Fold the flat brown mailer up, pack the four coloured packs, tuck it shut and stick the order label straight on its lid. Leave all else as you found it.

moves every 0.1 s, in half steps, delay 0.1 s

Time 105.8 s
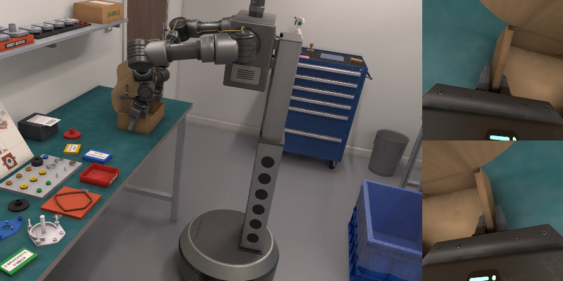C526 R434692718468595505516500599014e468590764 L425692662468595505516500599013e443589609

hold
R497502503501500504514 L497502500500500506514
R501488501 L503486497
R513456499 L516454496
R527420496 L528422495501498504500
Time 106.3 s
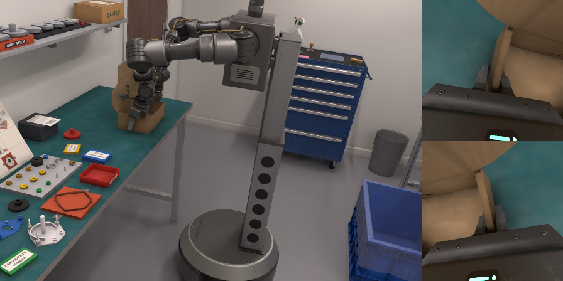C526 R434691718468595505516500599020e468590764 L425691662468595505517500599027e442588609

R537402495 L535404494e494430494
R537408495501502501500 L535408494e494430497
R525436500499508499500 L523436492500494497500e499446499
R518466507494518497500 L514466489503484494500
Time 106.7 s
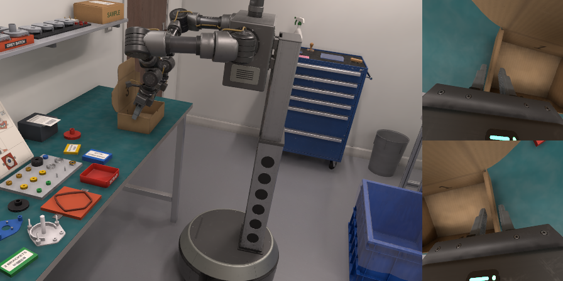C526 R440674717466594505516500599028e467578766 L431674661466594506516500599027e441576607

R524480519489534494500 L516478482507468490500
R535474528483548491540e511478534 L527472476512452486540
R550466538480564488540e513456537 L537464467514436483540e500488483
R563464542478578485540e518450541 L547462460517422481540e505476462
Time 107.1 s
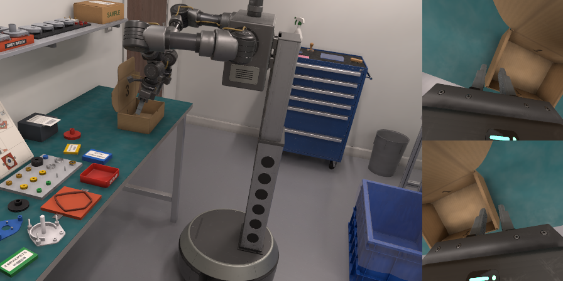C526 R445667720471595505537506593028e468573770 L435667657471596504495494600027e441570604

R567468544479586484540e523462550 L550466454516414479540e506456463
R568470545481592483540e529476559 L550470451515410478540e509452466
R568472548482594481538e531474559 L552474453510408476538e511464459
R567472549485592481500e534458553 L552472456509408478500e511476451
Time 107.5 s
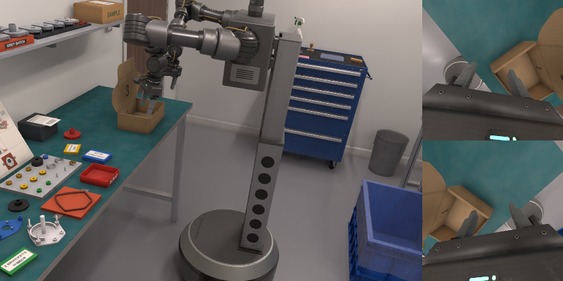C526 R459660729483598504582512555076e472565780 L445660649483598501441488580076e443563596

R563474542489584483500e532462547 L549474458506416480500e514482456
R555476534493572484500e530476546 L542476463503428483500
R539484523495552489500e525488534 L530484474502448487500
R522490517497534491500e517492523 L519490485500466492500
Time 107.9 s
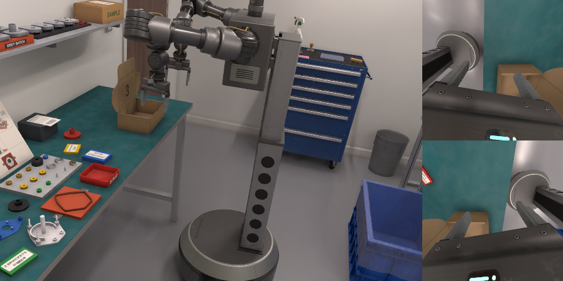C526 R471655738496600501600504499100e479558791 L455654640496600500405496532099e445559587

R513496510 L507496493500482494500
R504500504500506497500
hold
hold
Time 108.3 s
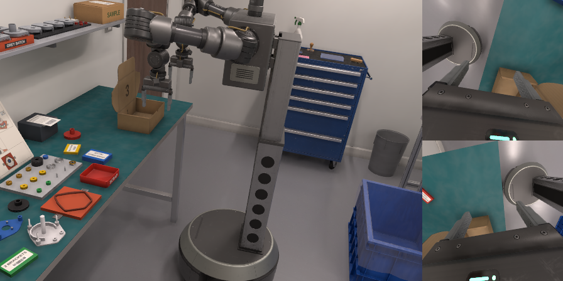C526 R474653740500600500599500483100e481557794 L457653638500600500401500516099e446558584

hold
R500500500 L501500501
hold
R503498500
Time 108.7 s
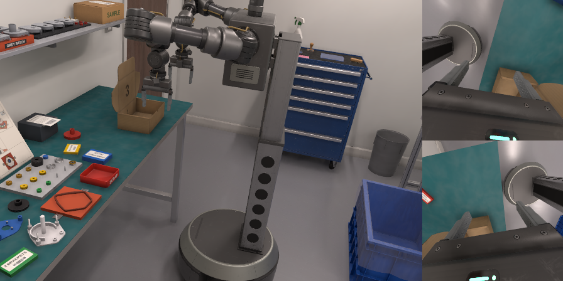C526 R474653740500600500599500483100e481557794 L457653638500600500401500517099e446558584

hold
hold
hold
hold
B500500504
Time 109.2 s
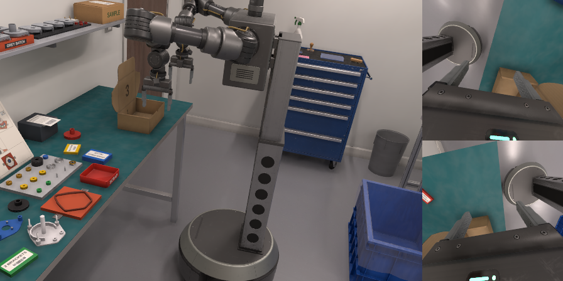C526 R475653740500600500599500483100e481557794 L457653638500600500401500517099e446558584

B499500510
B499500518
B498500525
R500500497 L501500496 B498500532
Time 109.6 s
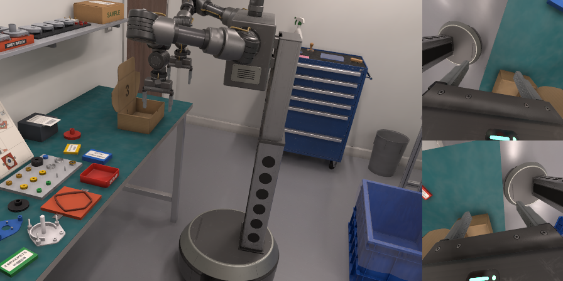C526 R473653737500600500599500487100e478557792 L459653634500600500401500513099e449558581

R500500497 B497500538
B497500544
B497500549
L501500499 B496500555
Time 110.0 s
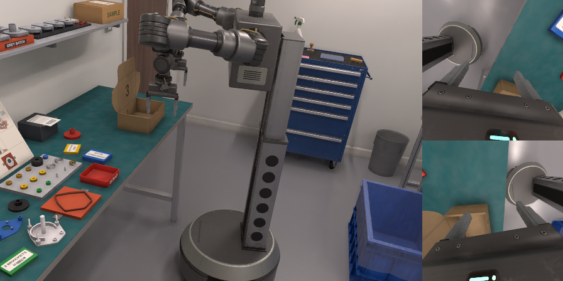C526 R467653725500600500600500499100e467557781 L466653621500600500400500501099e461558568

R500500497 B495500561
B495500566
B495500570
L501500499 B495500574
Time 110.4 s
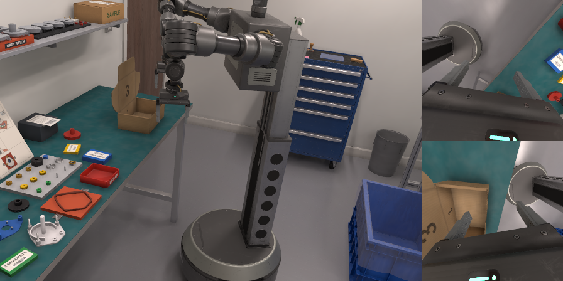C526 R460653705500600500598500518100e450557761 L479653603500600500402500482099e484558551

R500500500500498500500 B495500576
B495500579
B494499581
B494499584
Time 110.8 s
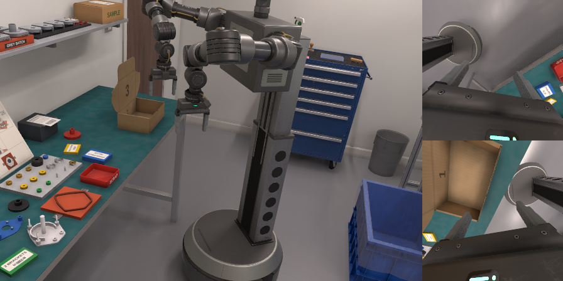C526 R458653679500600500591500541100e435557732 L500653585500600500409500459099e516558536

B494499583
B494499583
B494499584
B494499582
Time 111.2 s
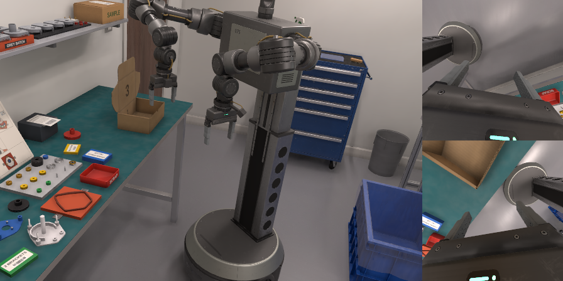C526 R462653652500600500578500563100e427557697 L527653571500600501422500437099e556558528

B494499580
B495500577
B495499574
B495499572
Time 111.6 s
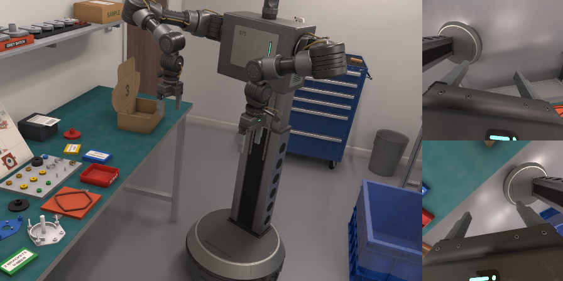C526 R473653628500600500560500580100e428557663 L555653565500600500439500420099e594558530

B495500568
B496500563
B496500558
B496500553
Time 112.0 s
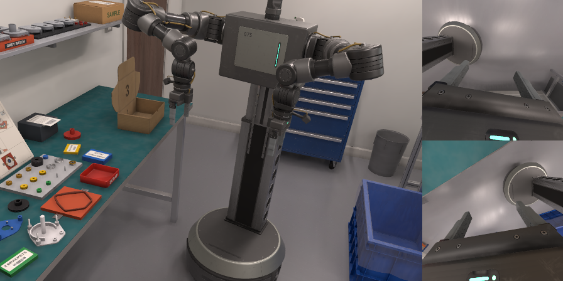C526 R486653610500600500543500590100e435557635 L579653566500600500457500410099e625558539

R499500501 B497500546
B497500541
L497500500 B498500535
B498500528
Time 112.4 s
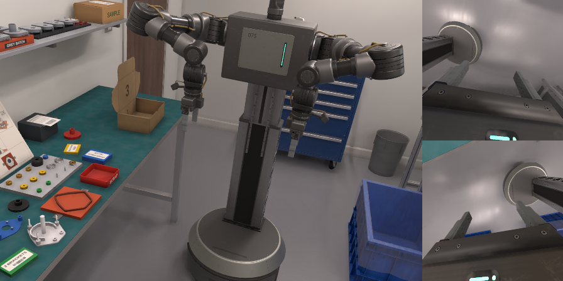C526 R496653600500600500530500595100e443557616 L595653569500600500470500405099e645558549

R499500501 B499500520
B499500513
R497500503500502500500 L497498500 B500500507
B502500502
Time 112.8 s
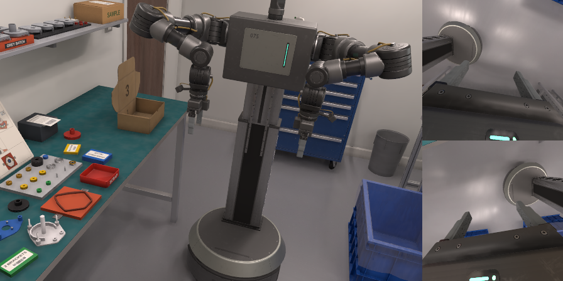C526 R501653597500600500525500597100e448557608 L601653570500600500475500403099e654558555

B508500500
B516500499
L499502496 B524500499
R499502493 B532500500
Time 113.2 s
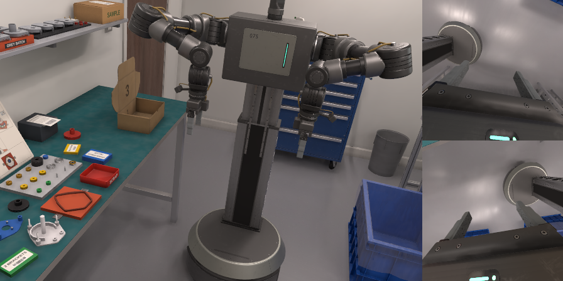C526 R500653593500600500525500597100e447557604 L600652567500600500475500403099e653558552

B539500500
B545500500
B550500500
B556500500
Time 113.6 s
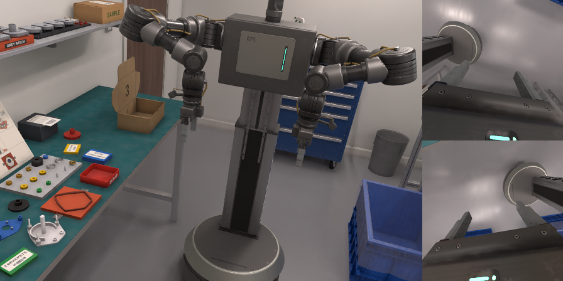C526 R495653575500600500525500597100e443557589 L595653549500600500475500403099e649558536

B560500500
B563500500
B566500500
B570500500
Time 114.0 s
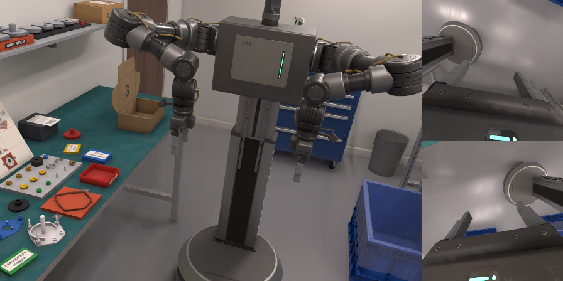C526 R488653549500600500525500597100e436557564 L589653523500600500475500403099e642558511

B570500500
B571500500
B570500500
B567500499
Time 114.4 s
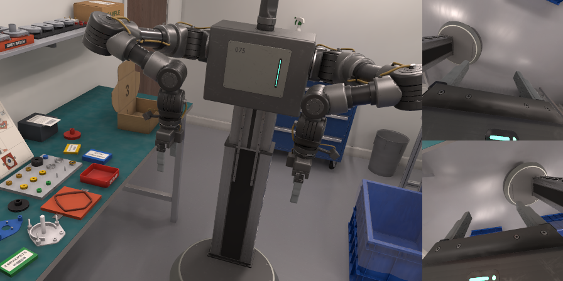C526 R481653519500600500525500597100e429557534 L581653492500600500475500403099e634558481

B566500499
B563500500
B559500500
B554500500
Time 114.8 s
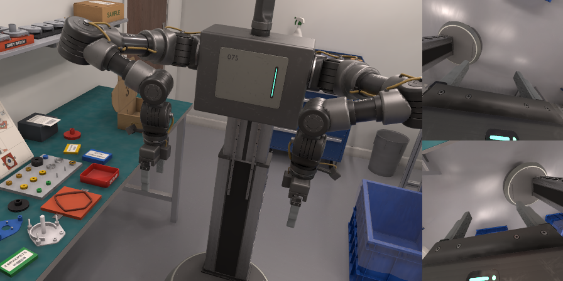C526 R473653491500600500526500597100e421557506 L574653465500600500475500403099e627558453

B549500500
B544500500
B537500500
B529500500
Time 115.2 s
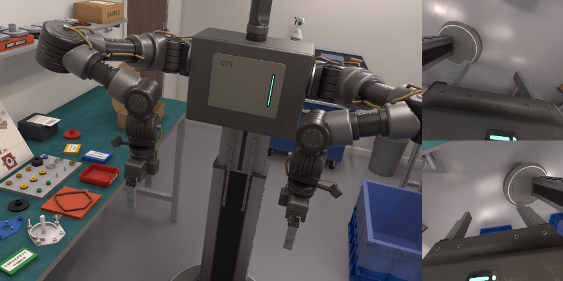C526 R468653471500600501526499597100e416557485 L568653444500600501475501403099e622558431

B522500500
B515500500
B507500500
hold
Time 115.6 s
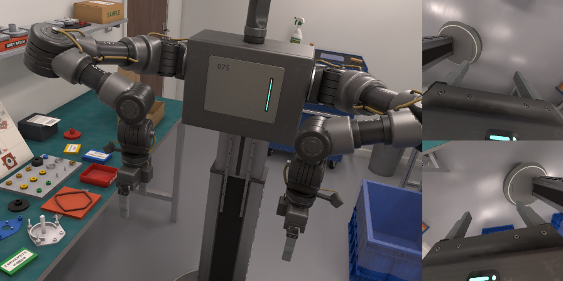C526 R466653463500600501526499597100e413557475 L566653436500600501475501403099e619558422

hold
R490498498
R473500490
R451504481
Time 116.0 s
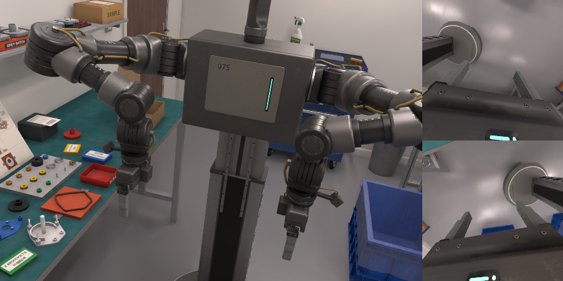C526 R465653463500600500526500597100e413557475 L566653437500600500475500403099e619558421

R431504475
R411504469
R400502466
R396502464e458500552
